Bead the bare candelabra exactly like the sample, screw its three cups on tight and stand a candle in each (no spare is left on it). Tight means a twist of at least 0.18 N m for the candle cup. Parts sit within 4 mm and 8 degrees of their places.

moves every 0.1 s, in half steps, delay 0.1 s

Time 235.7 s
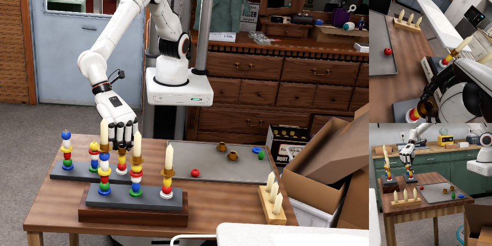C527 R465688567502600498573498432002t507548677i535580678m510563599r486559589l469558580e475575668

Rt514508497i493494497
Rt513510497i493493497
Rt512511497i495491497
Ri497491497
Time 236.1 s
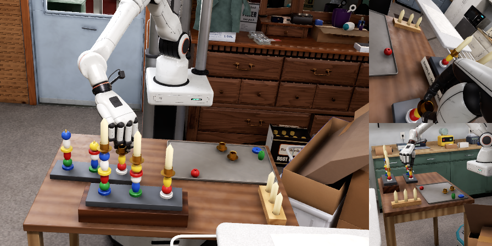C527 R465688567502600498573498432009t519544677i525585678m510563599r486559589l469558580e475575668

Rt503498500i498503500
Rt500495499i499505500
Rt498495499i501505500
Rt492498500i507502500
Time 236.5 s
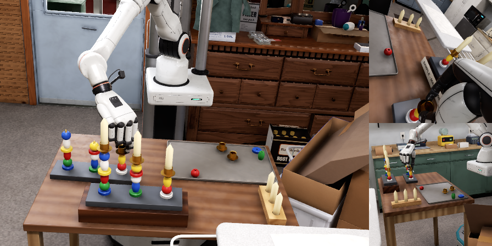C527 R465688568502600498573498432014t522541676i523588678m510563599r486559589l469558580e475575668

Rt486503500i513497500
Rt483508500i516493500
Rt488510500i511491500
Rt496510500i503491499
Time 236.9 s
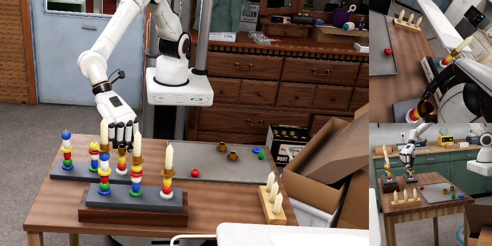C527 R465688567502600498573498432006t504546676i540584678m510563599r486559589l469558580e475575668

Rt505511499i496489498
Rt509511499i494489497
Rt510508499i495493498
Rt510506499i496495498
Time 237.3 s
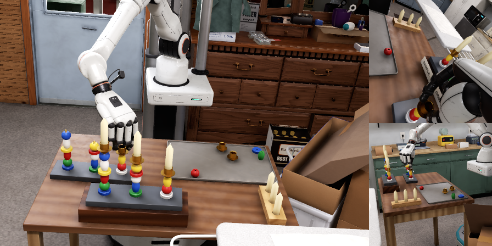C527 R465688568502600498573498432000t504550676i537577678m510563599r486559589l469558580e475575668

Rt511506499i495495498
Rt512506498i495495497
Rt513507498i494495497
Rt513508497i493494496
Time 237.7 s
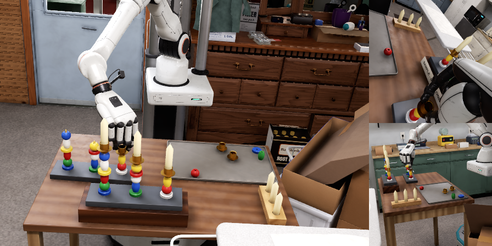C527 R465688567502600498573498432005t509546676i533581678m510563599r486559589l469558580e475576668

Rt513509497i493493497
Rt512510497i494492497
Rt510511497i496491497
Rt504500500i497502500
